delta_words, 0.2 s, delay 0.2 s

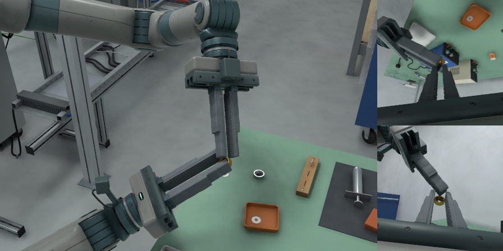R 51 512 608, 87 -42 27, 30 1 -95, 24. L 64 490 611, 5 69 -72, 93 24 29, 12. Camera 691, -1 58 82, 100 1 0

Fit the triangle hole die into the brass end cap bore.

R right 0 tipaway 0 close 5 L right 2 up 23
